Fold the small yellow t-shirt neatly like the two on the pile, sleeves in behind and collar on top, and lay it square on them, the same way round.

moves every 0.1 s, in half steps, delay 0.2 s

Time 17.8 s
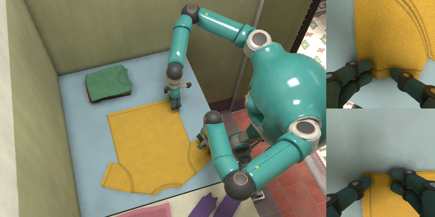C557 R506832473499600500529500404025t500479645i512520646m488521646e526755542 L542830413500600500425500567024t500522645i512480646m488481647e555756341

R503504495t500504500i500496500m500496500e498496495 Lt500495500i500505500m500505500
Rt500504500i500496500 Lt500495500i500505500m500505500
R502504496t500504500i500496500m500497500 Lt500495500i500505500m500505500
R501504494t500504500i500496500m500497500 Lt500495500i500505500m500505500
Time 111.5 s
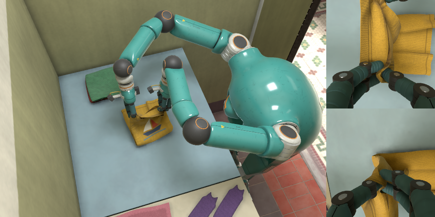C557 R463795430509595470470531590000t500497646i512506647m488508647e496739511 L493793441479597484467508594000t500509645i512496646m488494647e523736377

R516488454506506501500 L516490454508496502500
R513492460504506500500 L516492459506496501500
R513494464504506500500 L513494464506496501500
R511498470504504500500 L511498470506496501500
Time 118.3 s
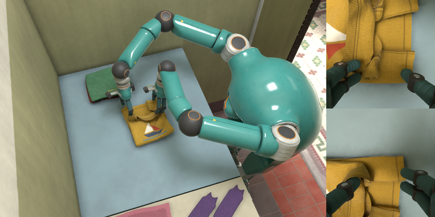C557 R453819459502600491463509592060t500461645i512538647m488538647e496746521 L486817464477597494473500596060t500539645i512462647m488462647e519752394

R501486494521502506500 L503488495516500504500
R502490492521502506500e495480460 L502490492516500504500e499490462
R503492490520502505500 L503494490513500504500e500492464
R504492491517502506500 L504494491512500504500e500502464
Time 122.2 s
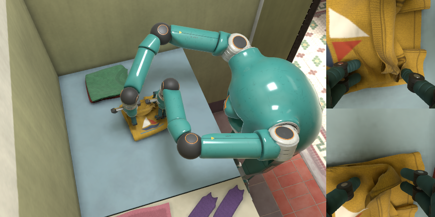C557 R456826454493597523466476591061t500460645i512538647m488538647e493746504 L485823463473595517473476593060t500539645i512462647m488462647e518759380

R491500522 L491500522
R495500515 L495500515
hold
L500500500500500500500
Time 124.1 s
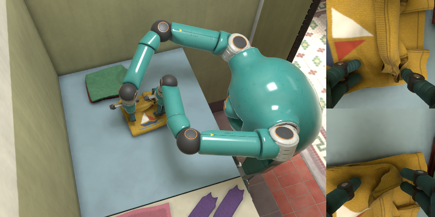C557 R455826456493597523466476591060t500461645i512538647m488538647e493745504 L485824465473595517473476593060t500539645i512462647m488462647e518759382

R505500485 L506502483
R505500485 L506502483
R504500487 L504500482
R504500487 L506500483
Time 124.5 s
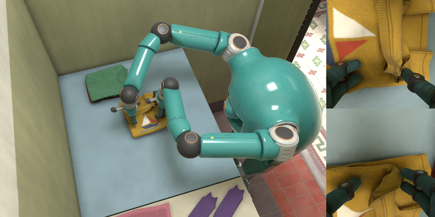C557 R456826453493597523466476591059t500461645i512538647m488538647e493745502 L486824462473595517473476593060t500539645i512462647m488462647e518759378

R505500485 L506500483m500499500
R506500483 L506500483
R506500483 L505500480m500499499e503492481
R506500483 L507500481e503490486
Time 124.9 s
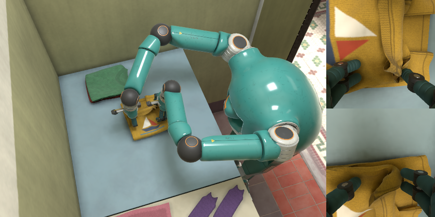C557 R457826450493597523466476591059t500461645i512538647m488538647e493745499 L487824458473595517473476593060t500539645i512462647m488462647e518759374

R506500483 L506500483
R505500485 L505500485m500499500
R504502488 L504500487
R503500490 L504500488
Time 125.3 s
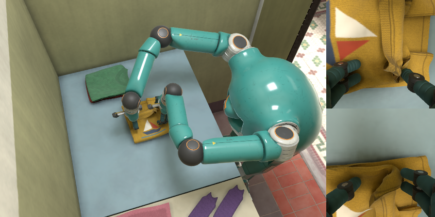C557 R458826446493597523466476591059t500461645i512538647m488538647e493745496 L489824454473595517473476593060t500539645i512462647m488462646e519758370

R504498493 L502498492m500500501
R503496495 L501496494
R502492496 L502492496
R499488497 L501488498
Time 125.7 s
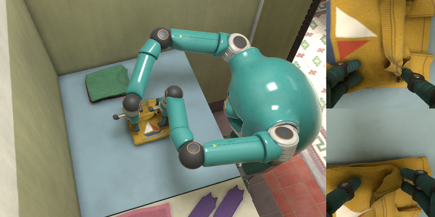C557 R459825444493597523466476591059t500461645i512538647m488538647e493745495 L489823452473595517473476593060t500539645i512462647m488462646e519757368

R500486500 L500486500
R500486500 L500488500
R499488502 L500488500
R499488502 L499488502
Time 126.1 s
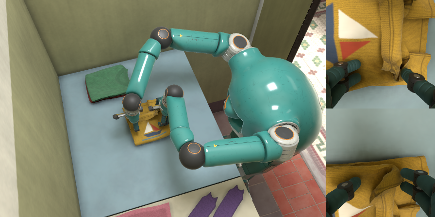C557 R459823444493597523466476591060t500461645i512538647m488538647e493744495 L489821451473595517473476593060t500539645i512462647m488462647e519756368

L499492502
hold
hold
R500500500
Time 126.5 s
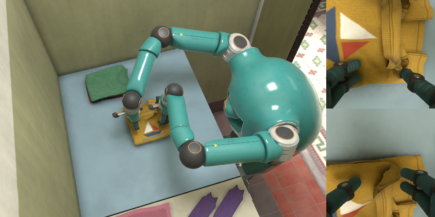C557 R459821444493597523466476591060t500461645i512538647m488538647e493743496 L489819452473595517473476593060t500539645i512462647m488462647e519755368

hold
R498500504 L500500504
R497502510 L497502510
R497502514 L494502513
R497502514 L494502513
R497502514 L496500513
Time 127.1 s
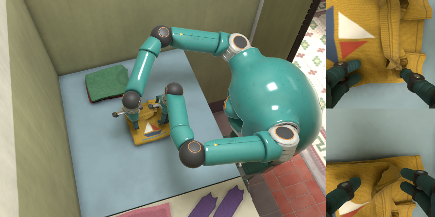C557 R459821445493597523466476591060t500461645i512538647m488538647e493743497 L489819453473595517473476593060t500539645i512462647m488462647e519755370

R497502514 L495500515
R495502515 L493502514
R495502515 L494502513
R496500512 L495502511
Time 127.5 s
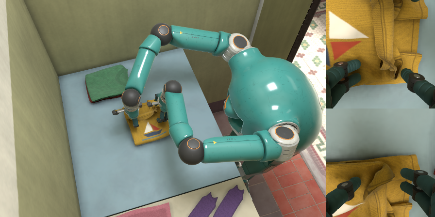C557 R458822448493597523466476591060t500461645i512538647m488538647e493743500 L488819456473595517473476593060t500539645i512462647m488462647e519756373

hold
R500500500
hold
hold
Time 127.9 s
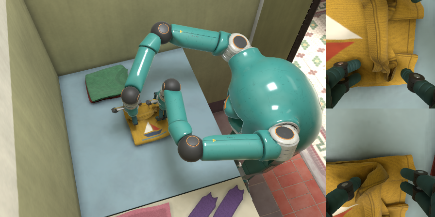C557 R457822450493597523466476591060t500461645i512538647m488538647e493743501 L487820458473595517473476593060t500539645i512462647m488462647e518756374

R500502504 L502504505501500498500
R498502508 L504510511
R497502510 L504510515
R496502512 L502508514501500498500
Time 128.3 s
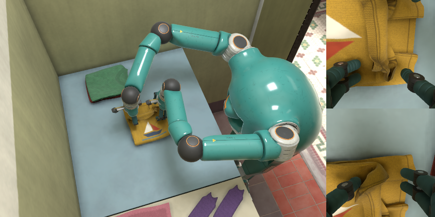C557 R457822451493597523466476591060t500461645i512538647m488538647e493743502 L487821459474595517473476593060t500539645i512462647m488462647e518757375

R496502513 L499504515
R496502513 L498502517
R496502516 L495502520
R495502520 L492500521
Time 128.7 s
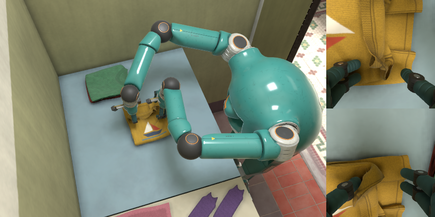C557 R456822454493597523466476591060t500461645i512538647m488538647e493744504 L487822462475595517473476593060t500539645i512462647m488462647e518758379

R492502521 L494500521
R492502521 L494500521
R492502521 L492500521
R492500521 L492500521
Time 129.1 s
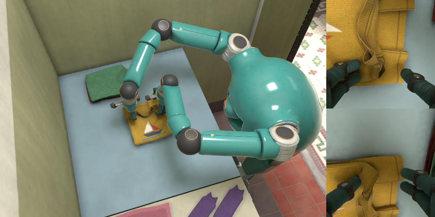C557 R455823458493597523466476591060t500461645i512538647m488538647e494744507 L486822467475595517473476593060t500539645i512462647m488462647e518758383

R493500519 L492500521
R493502519 L492502521
R493502519 L492502521
R493502519 L495502520
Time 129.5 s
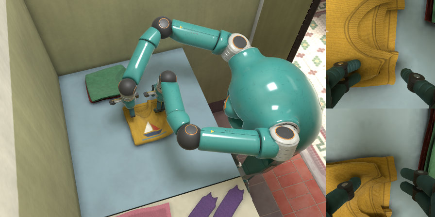C557 R453823463493597523466476591060t500461645i512538647m488538647e494744510 L484822471475595517473476593060t500539645i512462647m488462647e518759388

L496500512
L498500504
hold
L500500500
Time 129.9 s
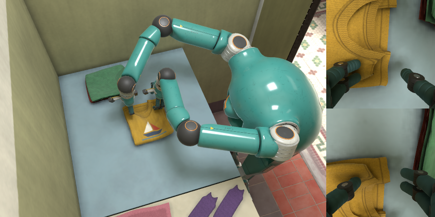C557 R453823465493597523466476591060t500461645i512538647m488538647e494744512 L483822474475595517473476593060t500539645i512462647m488462647e518759391

hold
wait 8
R499494497 L499494497
R500488496501500498500 L500488496
R502484492502500496500 L501484494499502497500
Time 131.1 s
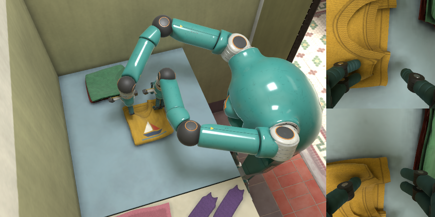C557 R453823465493597523466476591060t500461645i512538647m488538647e494744512 L483822474475595517473476593060t500539645i512462647m488462647e518759391

R504484488502500496500 L503482490
R504484484501500494500e497490479 L504480488502500496500
R505484480501502494500 L505480485
R505484476503502495500 L505484480502500496500
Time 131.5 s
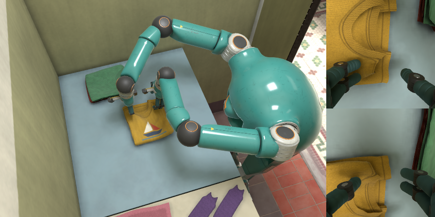C557 R453819462496597524465476591060t500461645i512538647m488538647e494743509 L484818472477596518473476593060t500539645i512462647m488462647e518757389

R508486470503500495500 L508488475
R511488461501500494500 L509492464500500496500
R513490451504502493500 L511494454501500494500
R518492442504502493500 L516496445501502494500
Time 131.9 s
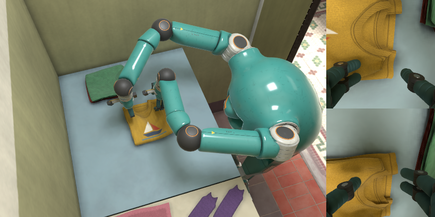C557 R455816456500597525465477591060t500461645i512538647m488538647e494742502 L486815466479596519473476593060t500539645i512462647m488462647e518756382

R519494438501500494500 L519496438503502495500
R519494440501500494500 L519496440503500495500
R517498444503502495500 L516498445501500494500
R517504448502502496500 L515504452e511498452
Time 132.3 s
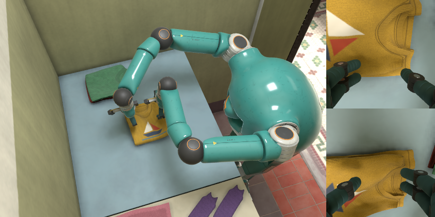C557 R459815443506596527464477591060t500461645i512538647m488538647e493744490 L489814454482596520472475593060t500539645i512462647m488462647e519756369

R515510456501500498500 L514508458e511494461
R511514463 L511514465e509502469
R510518471 L509516473
R506520483 L506518483
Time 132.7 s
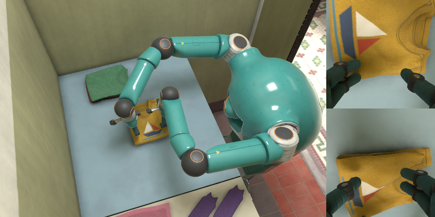C557 R462816433507596528464476590060t500461645i512538647m488538647e494746480 L492816444484597520472476593060t500539645i512462647m488462647e521756360

R502518492 L502516492
R500518496 L499516497
R499518497 L501516498
R500518500 L501514498
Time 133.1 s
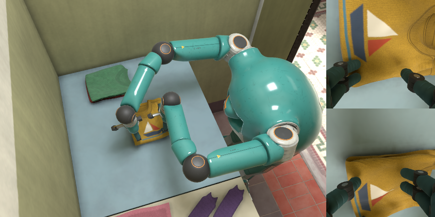C557 R463820430507596528464476590060t500461645i512538647m488538647e494749477 L493819442484597520472476593060t500539645i512462647m488462647e522758357

R500518500 L500514500
R500516500 L500514500
R500514500 L500512500
R500512500 L500510500
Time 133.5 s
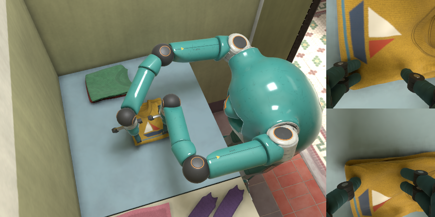C557 R463824430507596528464476590060t500461645i512538647m488538647e494751477 L493823442484597520472476593060t500539645i512462647m488462647e522760357

R500510500 L500508500
hold
hold
hold
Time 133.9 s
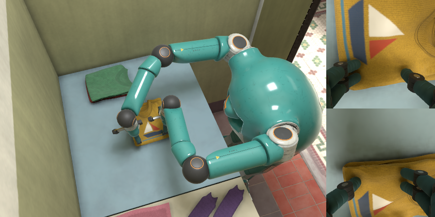C557 R463826430507596528464476590060t500461645i512538647m488538647e494752477 L493824441484597520472476593060t500539645i512462647m488462647e522761357

R500504500 L500504500
R500508500 L500506500
R500510500 L500508500m500500499
R500508500t500499500 L500508500
hold
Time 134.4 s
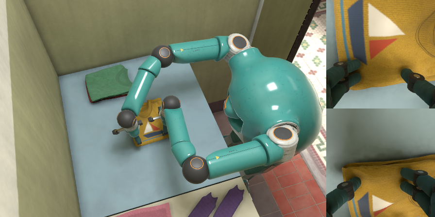C557 R463827430507596528464476590059t500461645i512538647m488538647e494753477 L493825441484597520472476593060t500539645i512462647m488463647e522761357

Lm500498500
hold
Lm500498501
hold
R500504500 L500504500
R500506500 L500506500m500498501
hold
Rt500498501
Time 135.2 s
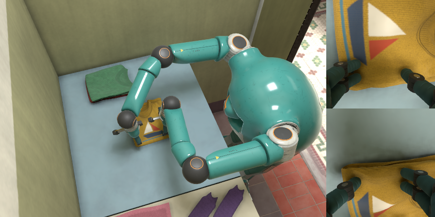C557 R463828430507596528464477590059t500462645i512538647m488538647e494753477 L493826441484597520472476593060t500539645i512462647m488463646e522762357

Lm500497501
Rt500497501
R498502499
R500496500 L498500499i500499499
R500490500 L498492499m500496501
R500484500t500497500 L500484500
R500480500 L500480500
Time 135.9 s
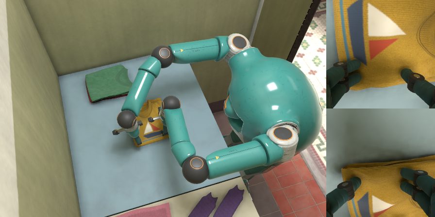C557 R463827430507596528464477590060t500460646i512538647m488538647e494753477 L493825441484597520472476593061t500539645i512462646m488462647e522761357

R500476500t500500499 L500476500i500500501
R500478500t500502500 L500478500m500501499
R500486500t500502500 L500486500m500502499
Li500501500m500502499
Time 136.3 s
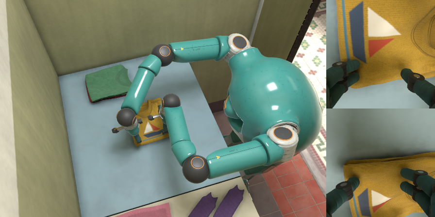C557 R463823430507596528464476590061t500460646i512538647m488538647e494750477 L493820441484597520472476593062t500539645i512461647m488460647e522759357

hold
R500500500
hold
Rt500502500i500498500m500498500 Lt500498500i500502500m500502500
R499494502497500501500 L498496504497502501500t500495500i500505500m500505500
R499486506494502504500t500510498i500492499m500492499 L498488508495502502500
R494480521491504505500t500504500i500496500m500496500e498474541 L495484520489504504500t500496500
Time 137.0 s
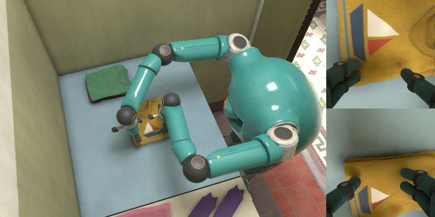C557 R463822430507596528464477590059t500461646i512537647m488537647e494749478 L493820441484597520472476593059t500539645i512463647m488462646e522758357

R489480537486504506500t500509499i500493499m500493499 L490484533487504505500t500499500i500501500m500501500
R482482549485506508500t500499500i500501500m500501500 L486486547484506505500t500496500i500503500m500503500
R481486557486506506500t500498500i500501500m500501500 L484488555484506505500t500499500i500501500m500501500
R481490556486506506500 L485494553484506505500
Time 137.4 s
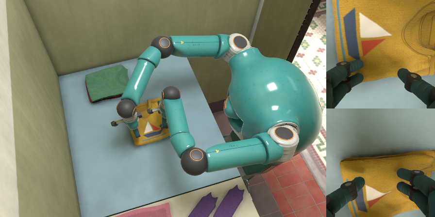C557 R461818435504598519468483593045t500469645i512531646m488531646e493744490 L491816447482598513475483595051t500535645i512466647m488466646e519754368

R484496550486504506500 L486498547487506505500t500501500
R488502543487504505500 L488502543487506503500t500501500
R487506540487504503500 L489504537488506501500
R487510536487504503500 L490508533488506501500
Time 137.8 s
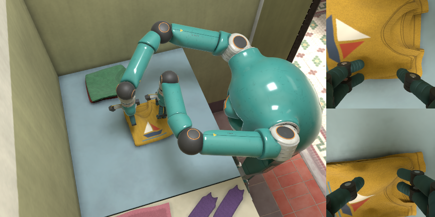C557 R457816447499600509472491596049t500466645i512533646m488533646e494743506 L488815457480598502480493598049t500533645i512467647m488467646e518752385

R489512532489504504500 L491512531488504501500
R490512529492502503500 L492512530491504500500
R492512525492502503500 L492512525491504500500
R495512520493502501500 L493512519
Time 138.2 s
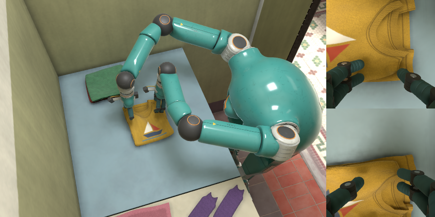C557 R455818454497600500475499597049t500466645i512533646m488533646e495744516 L486817465479598494484502599050t500534645i512467647m488467646e519753397

R494510517493502501500 L495510515496502500500
R497508510 L498506508
L500502504
R500500500
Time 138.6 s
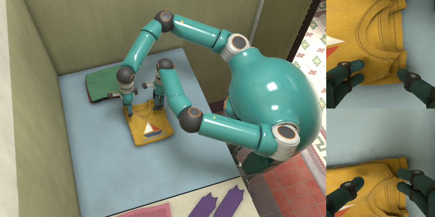C557 R453821458496600495477504597049t500466645i512533646m488533646e496746521 L485820468480597490486507599050t500534645i512467647m488467646e521755403

hold
hold
R500504500 L500504500498500499500
R497508501 L500508500
R497514501e499500497 L502514501
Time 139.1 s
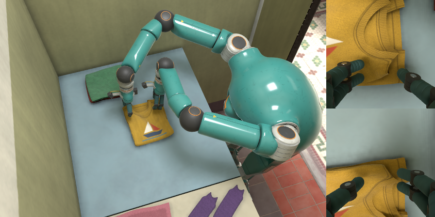C557 R453821459496600495477504597049t500466645i512533646m488533646e496746521 L485820469480597490486507599050t500534645i512467647m488467646e521755403

R500518500 L502518501498500499500
R500522500498500499500 L504520502
R499524502 L503522504498500499500
R497522501 L503522504499500497500
